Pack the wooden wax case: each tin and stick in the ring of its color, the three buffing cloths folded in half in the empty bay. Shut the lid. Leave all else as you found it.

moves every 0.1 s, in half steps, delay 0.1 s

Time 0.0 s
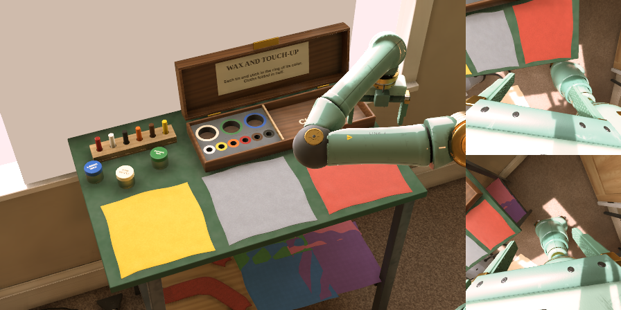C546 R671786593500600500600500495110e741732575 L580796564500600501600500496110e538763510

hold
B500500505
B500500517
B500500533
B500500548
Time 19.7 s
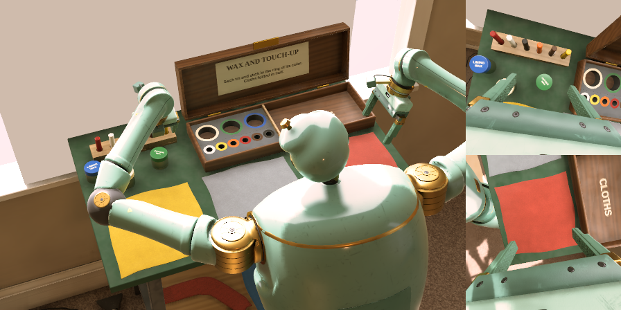C546 R591839602468594488466500594110e667817578 L437838598485591540594500535103e420816514

L506544506500500500485
L506548506
L506550506500500500496
L505542504
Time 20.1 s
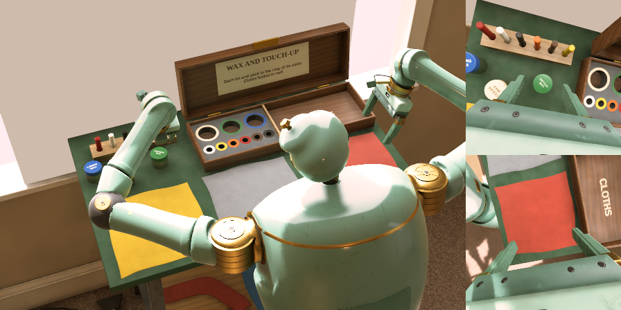C546 R591839602468594488466500594110e667817578 L438848600485591540594500535074e420820514

L503534503
L502528501
L501530498
L501524498
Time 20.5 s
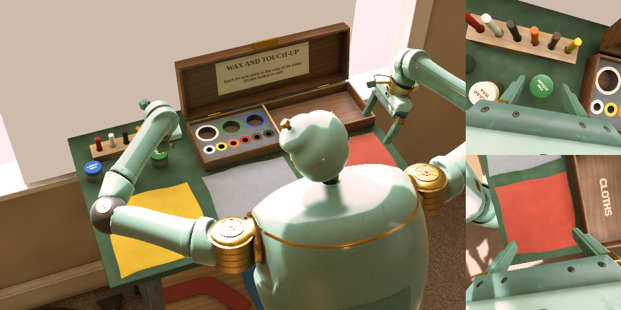C546 R591839602468594488466500594110e667817578 L439856601485591540594500535070e420824514

L501518498
L501510498
hold
hold
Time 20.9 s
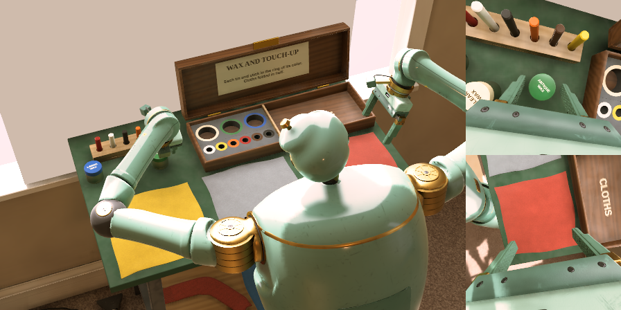C546 R591839602468594488466500594110e667817578 L439860600485591540594500535070e420826513

L500498500500500500471
hold
hold
hold
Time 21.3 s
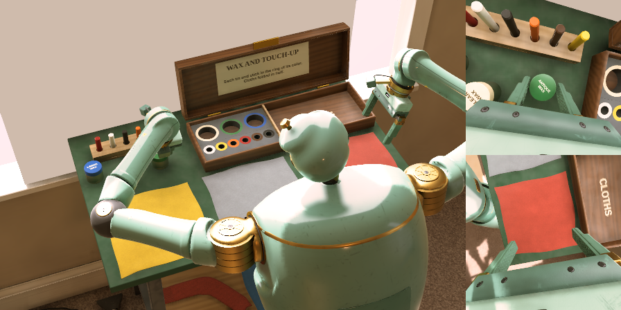C546 R591839602468594488466500594110e667817578 L439860601485591540594500535049e420826513

hold
hold
L501490498500500500490
L501478498
L500464500
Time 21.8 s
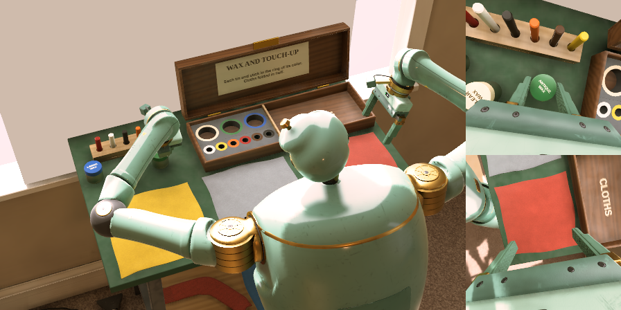C546 R591839602468594488466500594110e667817578 L439859600485591540594500535049e420826513

L502454501
L506448502
L512448508
L526456517
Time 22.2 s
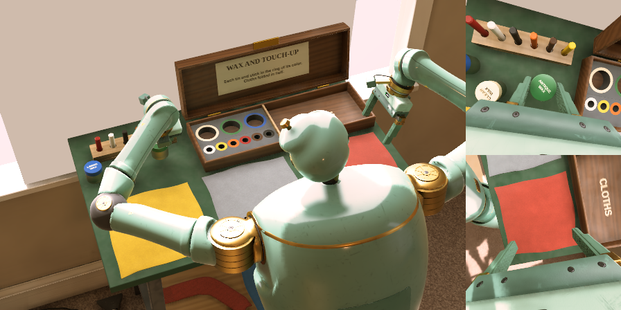C546 R591839602468594488466500594110e667817578 L439849601485591540594500535049e421822515

L541468524
L558482534
L572492543
L577496546
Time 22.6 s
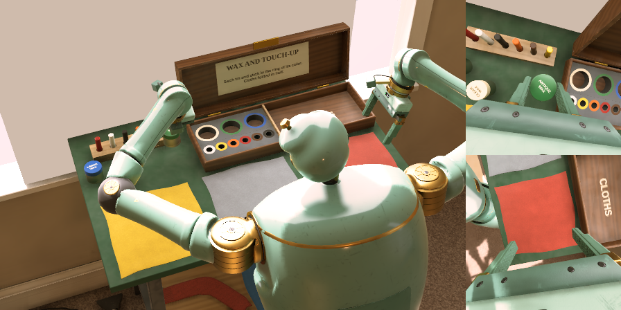C546 R591839602468594488466500594110e667817578 L450844608486591539594500535049e424817524

L579498547
L580498545
L580498545
L577498546
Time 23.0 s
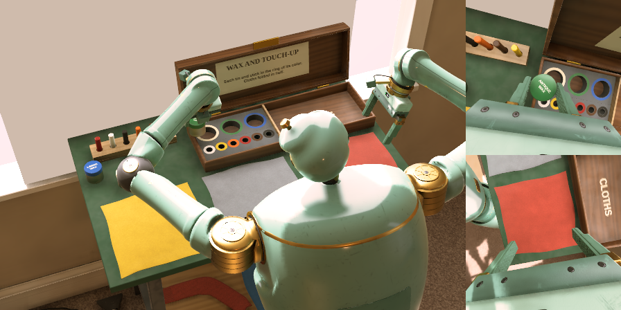C546 R591839602468594488466500594110e667817578 L468844618486591539594500535049e434815538

L576498544
L569498539
L558500534
L544506525
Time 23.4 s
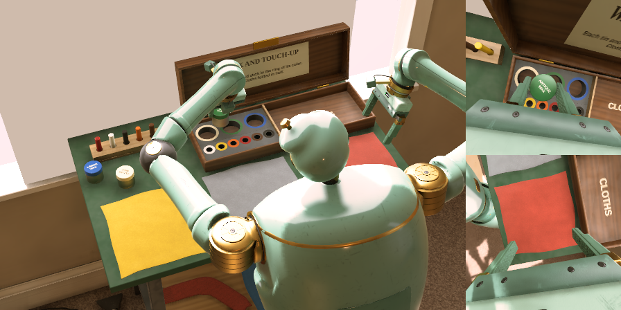C546 R591839602468594488466500594110e667817578 L484844628486591539594500535049e447813550

L530514516
L516522509
L507524504
L504522499
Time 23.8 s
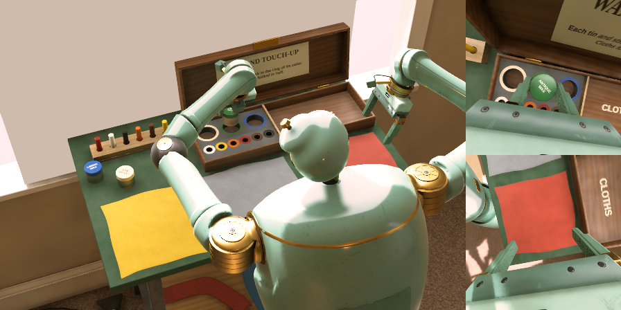C546 R591839602468594488466500594110e667817578 L490848631486591539594500535049e454814555

L503516499
L501508498
hold
hold
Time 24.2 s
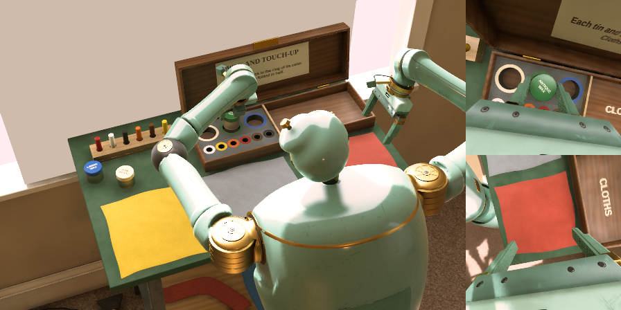C546 R591839602468594488466500594110e667817578 L490851631486591539594500535049e454816555

hold
L501506498
L501514498
L500516500
L500516500
